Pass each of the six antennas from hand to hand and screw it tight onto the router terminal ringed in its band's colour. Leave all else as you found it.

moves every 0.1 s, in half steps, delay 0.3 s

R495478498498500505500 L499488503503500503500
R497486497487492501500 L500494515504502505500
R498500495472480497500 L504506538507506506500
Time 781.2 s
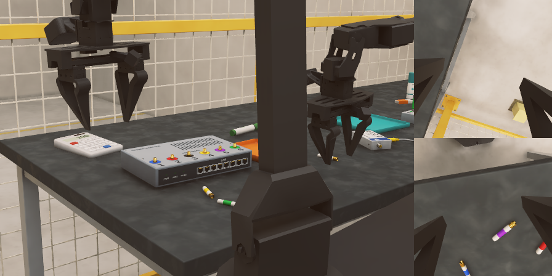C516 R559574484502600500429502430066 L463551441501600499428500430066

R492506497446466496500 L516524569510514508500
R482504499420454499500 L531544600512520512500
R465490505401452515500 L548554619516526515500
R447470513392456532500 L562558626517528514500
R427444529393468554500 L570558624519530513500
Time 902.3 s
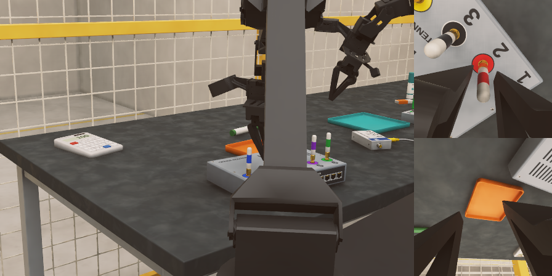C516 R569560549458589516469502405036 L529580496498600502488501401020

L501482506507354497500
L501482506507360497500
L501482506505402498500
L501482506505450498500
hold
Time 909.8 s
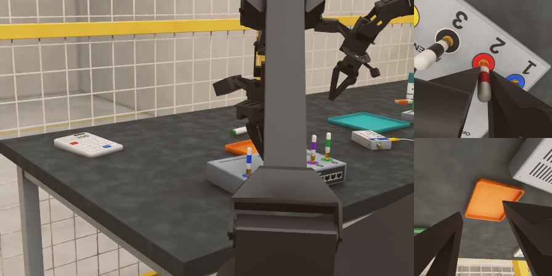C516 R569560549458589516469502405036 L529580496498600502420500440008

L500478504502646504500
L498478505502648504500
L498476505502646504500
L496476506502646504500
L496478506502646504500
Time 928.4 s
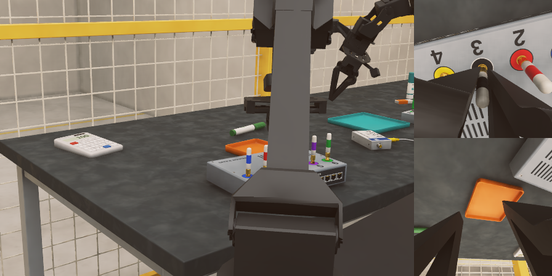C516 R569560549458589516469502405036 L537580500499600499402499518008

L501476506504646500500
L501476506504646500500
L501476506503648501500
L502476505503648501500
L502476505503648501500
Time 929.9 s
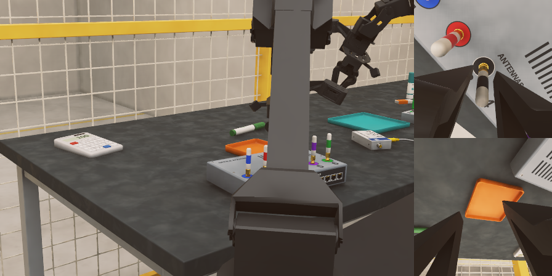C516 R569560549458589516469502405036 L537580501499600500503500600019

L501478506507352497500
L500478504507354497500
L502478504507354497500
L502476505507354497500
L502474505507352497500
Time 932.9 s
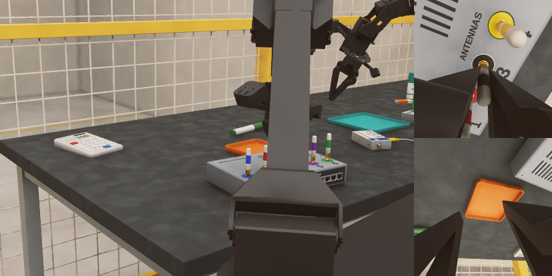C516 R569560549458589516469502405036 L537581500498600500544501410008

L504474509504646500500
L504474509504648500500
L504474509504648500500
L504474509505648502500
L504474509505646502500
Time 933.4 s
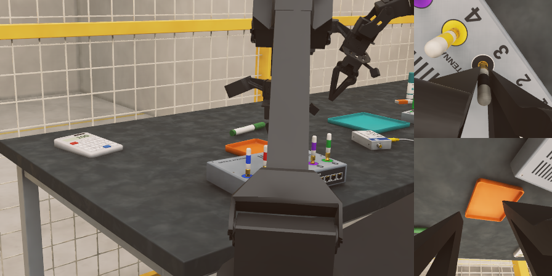C516 R569560549458589516469502405036 L537581501499600500431499427008

L503474507505648502500
L503474507505648502500
L503474507505648502500
L503474507503646503500
L502474508503646503500
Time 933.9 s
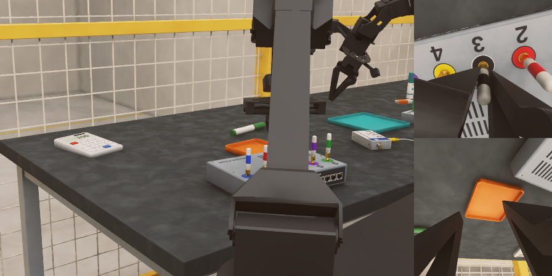C516 R569560549458589516469502405036 L537581501499600501404499529008

L502474508503646501500
L502474508503648501500
L500474509504648500500
L500474509504646500500
L500474509504646500500
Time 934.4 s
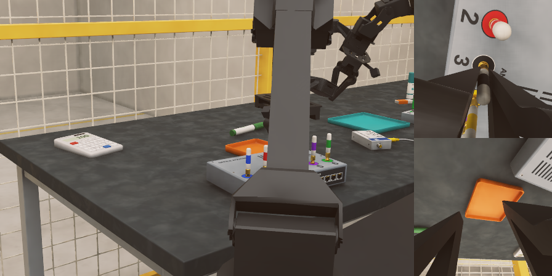C516 R569560549458589516469502405036 L538581500498600500483500599008

L500474509504646500500
L500474509504630500511
L501472511506548499500
L499472512508454498500
L499472512510384498500
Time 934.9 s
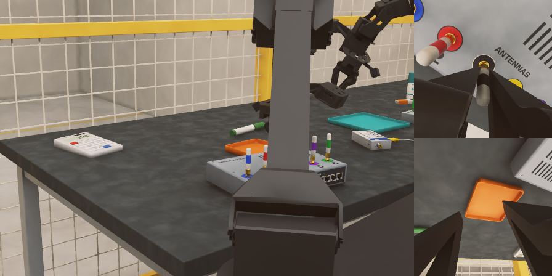C516 R569560549458589516469502405036 L538581500498600500572501569008

L499474512509358496500
L498472510509354496500
L500472509509352496500
L500472509507352497500
L499472507507352497500
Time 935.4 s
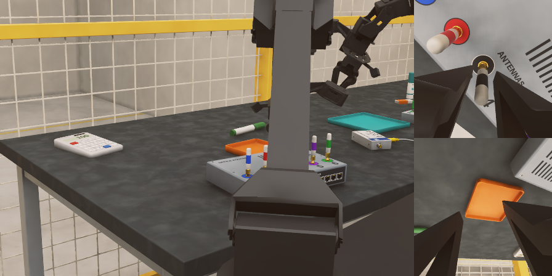C516 R569560549458589516469502405036 L538581501499600500504500600019

L499472507507352497500
L500474509509352496500
L500474509509352496500
L500474509509354496500
L499474507507354497500
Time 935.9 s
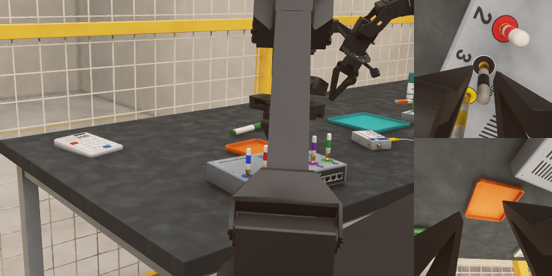C516 R569560549458589516469502405036 L538581501499600500418499557019

L499474507507354497500
L499474507507352497500
L499472507507352497500
L499472507507352497500
L499472507507352497500
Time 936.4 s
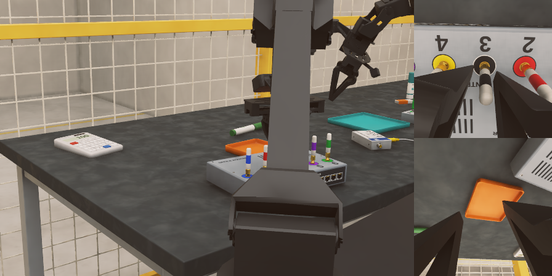C516 R569560549458589516469502405036 L538581501499600501418499442019

L502472508507354497500
L502474508509354496500
L502474508509354496500
L502474508509360496500
L501472506507402497500
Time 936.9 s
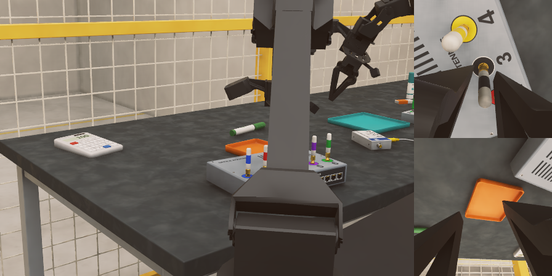C516 R569560549458589516469502405036 L538581501498600501515501401019

L501472506505450498500
hold
L501472506506496499500
hold
hold
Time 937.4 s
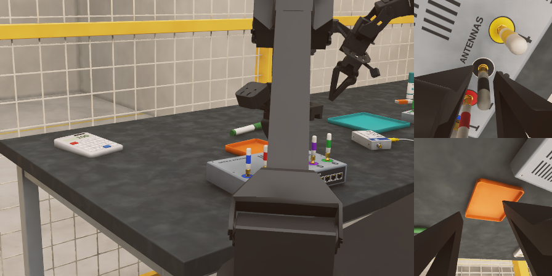C516 R569560549458589516469502405036 L538581501499600500564501423019

L502472508508450498500
L501472506507408497500
L501472506507412497500
hold
L501472506506484499500
hold
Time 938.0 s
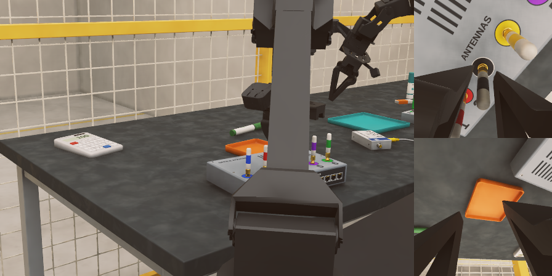C516 R569560549458589516469502405036 L538581501498600501588502452019

hold
L497472503504550500481
L496472502502600499500
L496472502501638502500
L495472502501644502500
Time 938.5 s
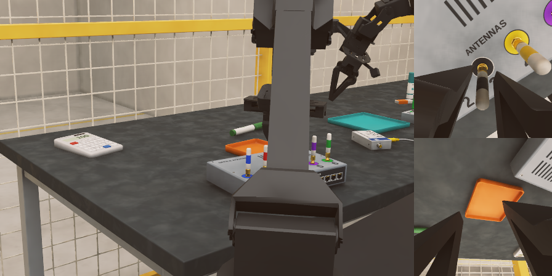C516 R569560549458589516469502405036 L537581501498600501591502458019

L495472502501644502500
L495472502503646501500
L495472504503646501500
L495472504503646501500
L495472504503646501500
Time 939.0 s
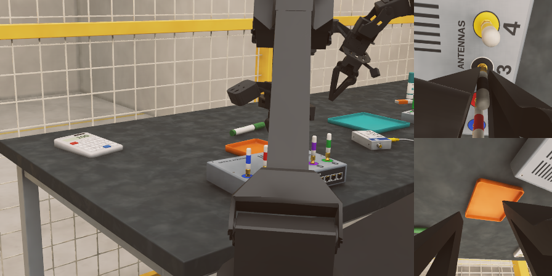C516 R569560549458589516469502405036 L538581500498600500513500401008

L494472505503646501500
L496472506502646499500
L496472506502646499500
L497472508504646498500
L497472508504646500500
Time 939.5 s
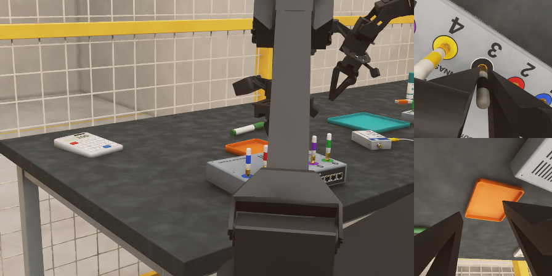C516 R569560549458589516469502405036 L537581500498600499411498454008

L499472507504646500500
L499472507504646500500
L499472507504646498500
L501472506504646498500
L501472506504646498500
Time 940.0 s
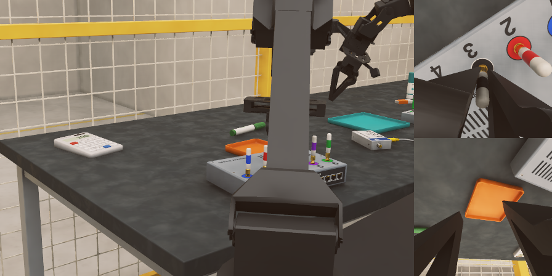C516 R569560549458589516469502405036 L537581500498600499419499559008

L501472506504646498500
L501472506502646499500
L502472505502648499500
L502472505502648499500
L501472506504632498511
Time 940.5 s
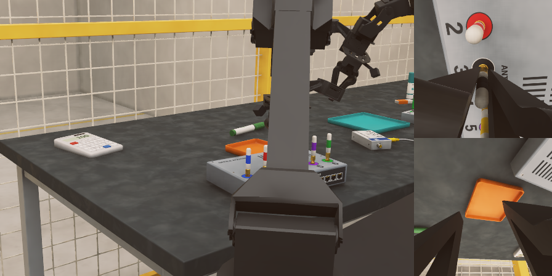C516 R569560549458589516469502405036 L537581500498600499505501600008

L501472506506548499500
L501472506506452499500
L502472508508382498500
L502472508508358498500
L502472508508354498500
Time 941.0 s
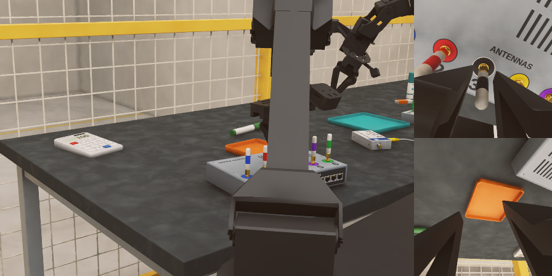C516 R569560549458589516469502405036 L537581500498600499575502566019

L503472507508354498500
L502472508508354498500
L502472508508354498500
L502472508508352498500
L502472508508352498500
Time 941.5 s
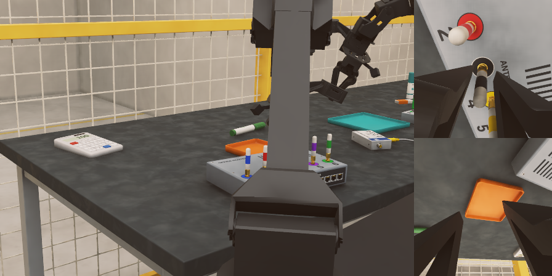C516 R569560549458589516469502405036 L537581500498600499470501595019

L502472508508354498500
L501472506508354498500
L502472508508354498500
L502472508508352498500
L502472508508354498500
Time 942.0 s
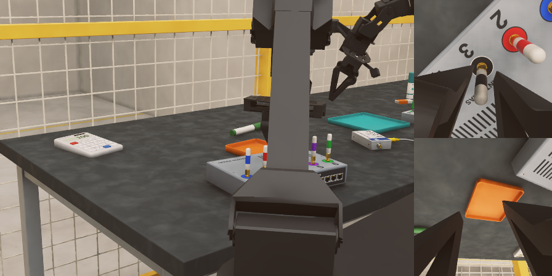C516 R569560549458589516469502405036 L537581500498600499401498516019

L502472508508354498500
L502472508508354498500
L502472508508352498500
L502472508508352498500
L502472508508352498500
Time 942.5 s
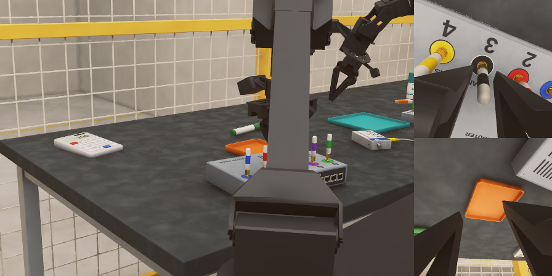C516 R569560549458589516469502405036 L537581500498600499433498426019

L502472508508354498500
L502472508508354498500
L502472508508354498500
L502472508508360498500
L502472508508402498500
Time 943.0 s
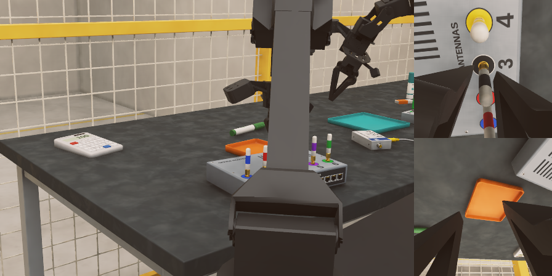C516 R569560549458589516469502405036 L537581500498600499537499407019

L502472508508448498500
hold
hold
L502472505506546499481
L502472505504594498500
